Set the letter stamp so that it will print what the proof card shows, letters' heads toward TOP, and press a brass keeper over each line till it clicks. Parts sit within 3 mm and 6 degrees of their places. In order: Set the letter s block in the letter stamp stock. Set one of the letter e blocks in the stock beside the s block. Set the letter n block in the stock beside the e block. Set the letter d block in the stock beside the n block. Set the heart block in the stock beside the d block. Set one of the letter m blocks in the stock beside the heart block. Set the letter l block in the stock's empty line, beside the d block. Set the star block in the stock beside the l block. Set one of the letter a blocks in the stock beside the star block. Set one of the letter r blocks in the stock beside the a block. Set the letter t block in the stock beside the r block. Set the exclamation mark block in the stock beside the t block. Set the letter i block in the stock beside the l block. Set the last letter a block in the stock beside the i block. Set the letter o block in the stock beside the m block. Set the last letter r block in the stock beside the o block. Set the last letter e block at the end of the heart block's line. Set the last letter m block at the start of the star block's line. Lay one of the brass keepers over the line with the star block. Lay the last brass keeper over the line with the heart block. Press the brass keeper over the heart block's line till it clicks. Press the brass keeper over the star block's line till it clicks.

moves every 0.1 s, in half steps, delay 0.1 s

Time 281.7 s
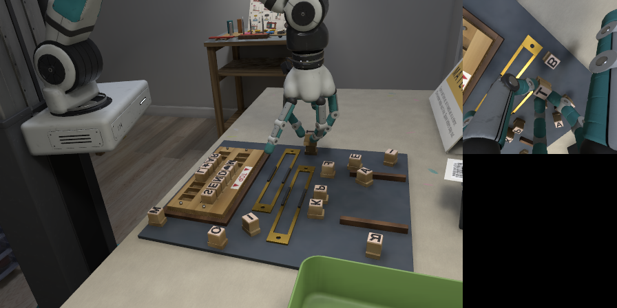C527 R534582434503600507585502447020t500482646i609464633m511516646r490513646l391465633e450465454

R448496507506404498500
R446498508506400498500
R443498510506398501500
R443498510504396502500
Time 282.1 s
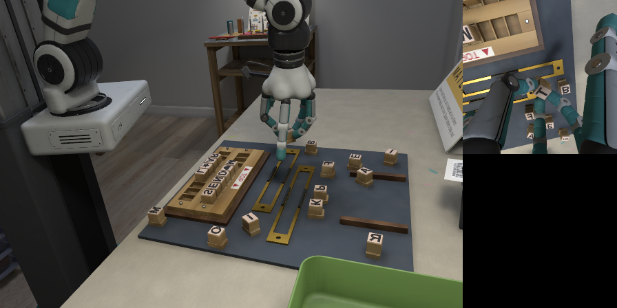C527 R523580436498599512599501514020t500482646i606466635m511516647r490513646l391465633e444462454

R444498509505394504500
R443498510505396504500
R443498510505396504500
R443498510504396505500
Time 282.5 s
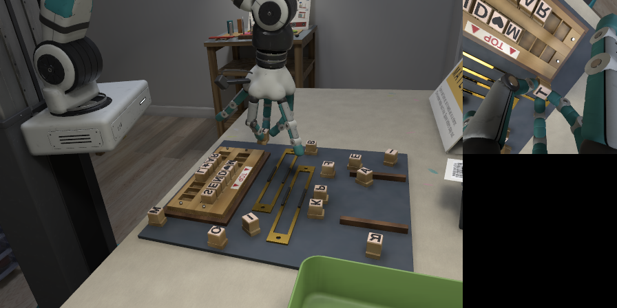C527 R511580438487599510560500580020t500482646i606466635m511516647r490513646l391465633e439459456

R443498510502396506500
R443500510500396507500
R443500510500398507500
R446502511500406507500
